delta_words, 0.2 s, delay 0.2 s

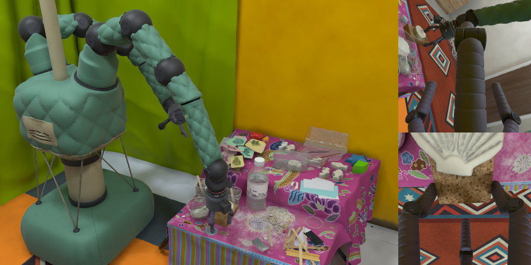R 61 869 1007, 4 99 10, 100 -5 4, 72. L -59 650 1370, 35 0 -94, 0 -100 0, 95. Camera 948, 0 45 89, 100 1 0

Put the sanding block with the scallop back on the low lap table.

R right 1 down 60 near 3 cw 1 tipright 1 close 10 L right 0 tipaway 0
